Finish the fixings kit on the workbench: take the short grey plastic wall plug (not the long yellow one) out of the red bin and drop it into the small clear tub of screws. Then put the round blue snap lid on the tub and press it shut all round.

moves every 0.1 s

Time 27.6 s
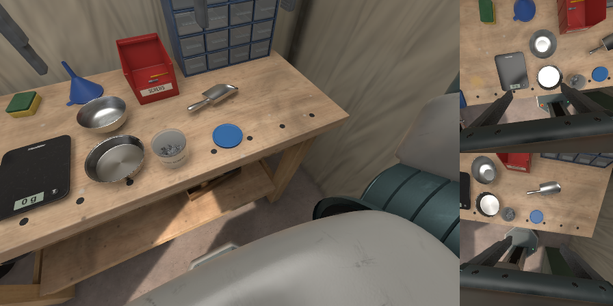C556 R510532329500600500591500542128e593481330 L409550314500600500591500542128e363498245

R500499499500500500497 L501499499
R497502502
R491505508500500500491
R480512518501500500500
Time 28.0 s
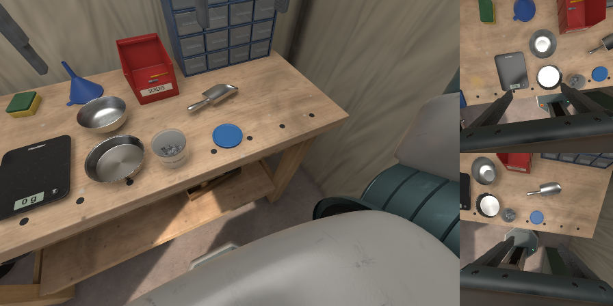C556 R508533330500600500591500542117e592482330 L410550314500600500591500542128e363498245

R468519528502500501492e471505517
R459526536e463506521
R455528541502500501492e459508522
R454529542502500501500e456511523
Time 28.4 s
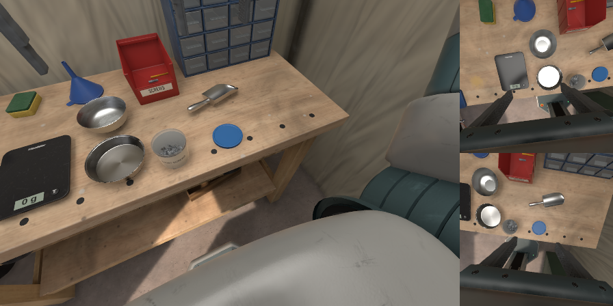C556 R495542342500600501591500542101e582483336 L410550314500600500591500542128e363498245

R453530543503500501492e455513522
R453530543503500502500e454515521
R453530543503500502492e453517520
R452529543503500502500e453519519
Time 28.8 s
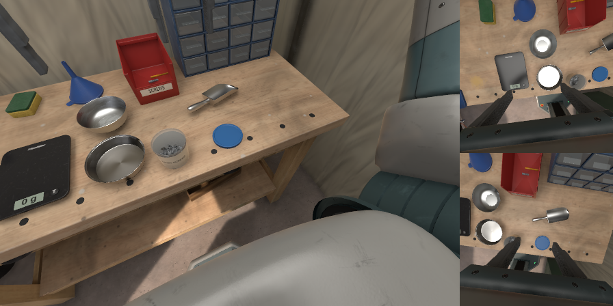C556 R480552357499600503591500542085e567488343 L410550314500600500591500542128e363498245

R452529543503500502492e451520517
R452529544e450522515
R453530544503500501491e449524514
R453529543503500502500e448526512
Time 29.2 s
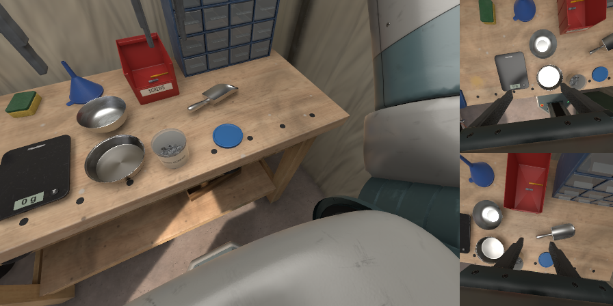C556 R464562371498600505591500542068e551494348 L410550314500600500591500542128e363498244

R453529543503500502492e447528510
R454530543503500502500e446531508
R455532544503500502492e444534506 L501499499
R457535543503500502500
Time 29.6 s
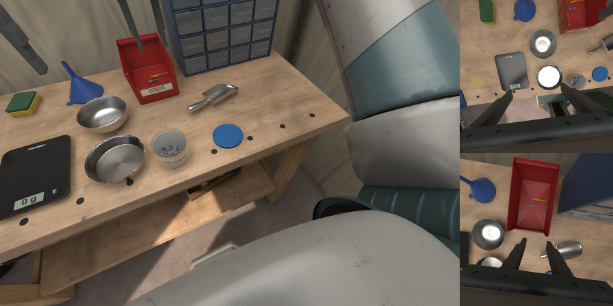C556 R449572386497600507591500542052e533504351 L410550314500600500591500542128e363498244

R459537543504500502500
R464539540
R469540538
R475540535
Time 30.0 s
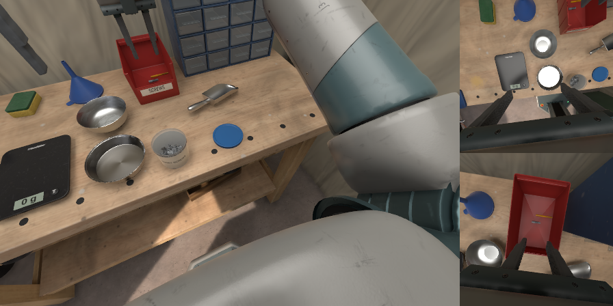C556 R436585399496599509591500542052e516517351 L410550314500600500591500542128e364498244

R480540532502500501500
R485535526
R490528519
R495517511
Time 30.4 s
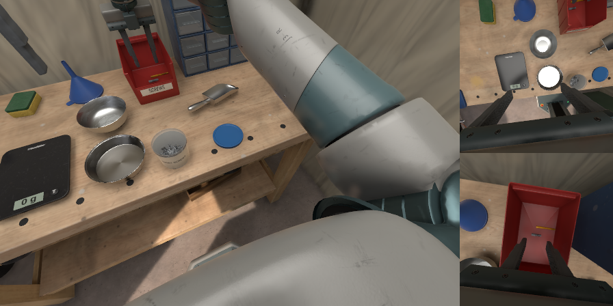C556 R431597407495599510591500542052e503530349 L410550314500600500591500542128e364498244

R499508505
hold
hold
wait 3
R503499498
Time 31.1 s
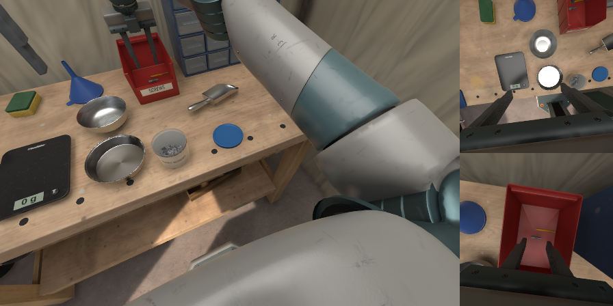C556 R430598408495599511591500542052e501533348 L410550314500600500591500542128e364498244

R504498497
hold
hold
hold
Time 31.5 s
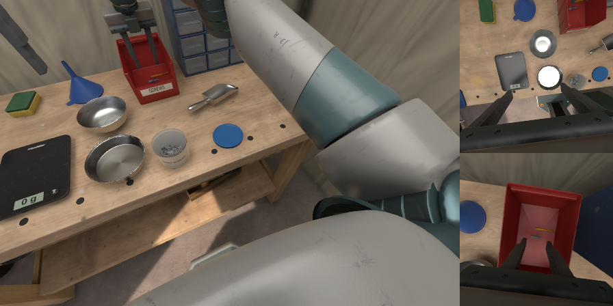C556 R431598408495599511591500542052e502532349 L410550314500600500591500542128e364498244

hold
R502503499
R502508500
R501517501
R500525502
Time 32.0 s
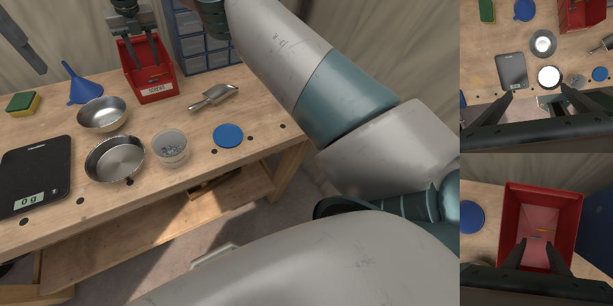C556 R431600409495599511591500542052e502533349 L410550314500600500591500542128e364498244

R500530502
R499531502
R500528502
R500523501
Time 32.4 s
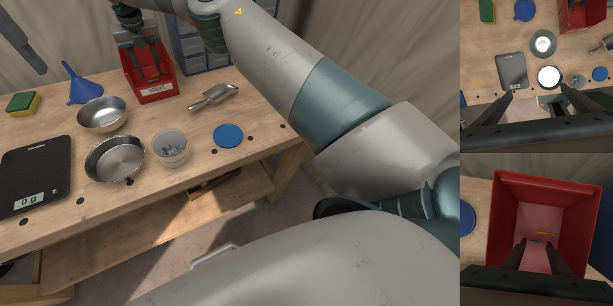C556 R430611410495599511591500542052e500540349 L410550314500600500591500542128e364498244

R501516500
R501510499
hold
hold
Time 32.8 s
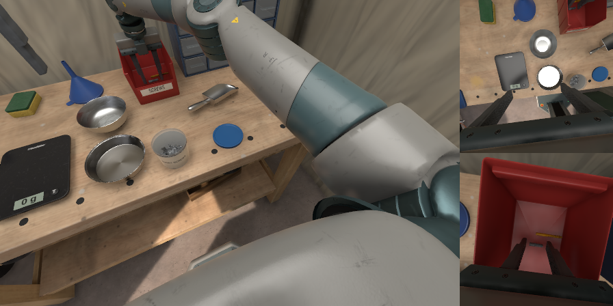C556 R430615410495599511591500542052e500543349 L410550314500600500591500542128e364498244

hold
R502499499501500500460
R502499499501500500460
R502499499500500500460
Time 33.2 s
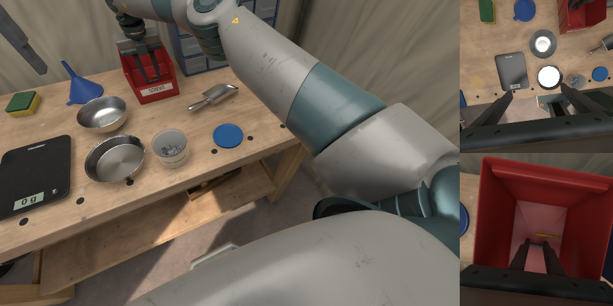C556 R430615410495599511591500542035e500543349 L410550314500600500591500542128e364498244

R502499498500500500490
R502499498500500500490
R503499498500500500490
hold
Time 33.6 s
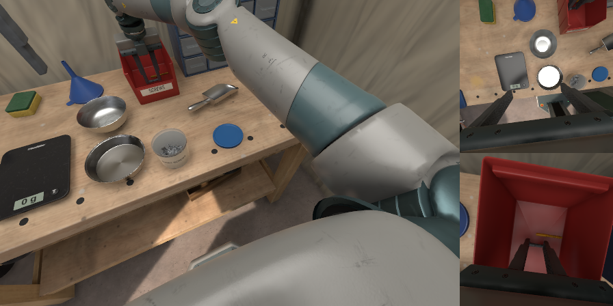C556 R430615410495599511591499542036e499543349 L410550314500600500591500542128e364498244

hold
R502499498
hold
hold
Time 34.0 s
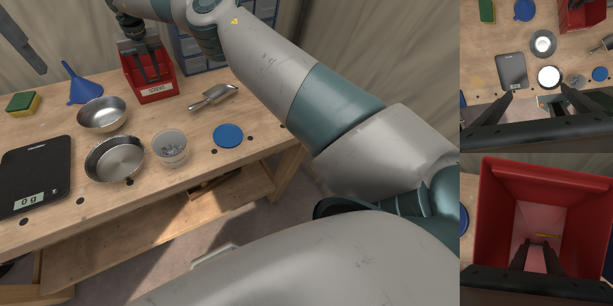C556 R430615410495599511591500542036e499543349 L410550314500600500591500542128e364498244

hold
hold
R504491496
R505481493
R508464487
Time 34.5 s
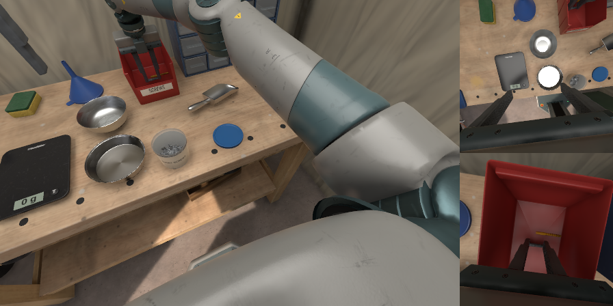C556 R430612409495599511591499542036e501541349 L410550314500600500591500542128e364498244

R510452480e524461505
R515446470e532452507
R518448461499500500500e536451505
R522458451498500500500e539455505
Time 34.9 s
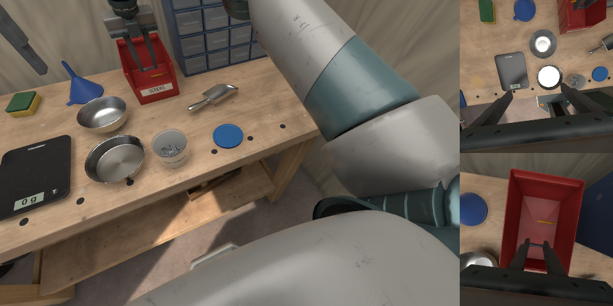C556 R434596400495599512591500542036e512525352 L410550314500600500591500542128e364498244

R525469444497500499500
R527481439496500499500
R527489436496500498500
R527494434496500498500e530477500
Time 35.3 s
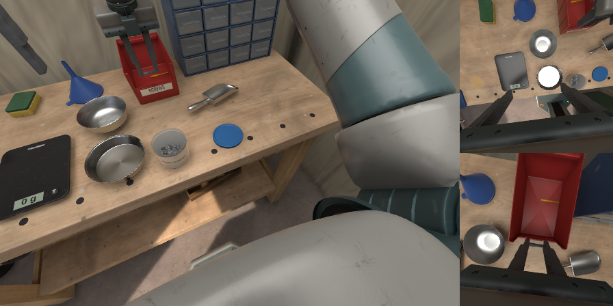C556 R442589380496599509591500542036e526512353 L410550314500600500591500542128e363498244

R527495434496500498500e527478498
R527496433496500498500e524479497 L501499499
R527496434496500499500e522481496
R527497434496500499500e519483495
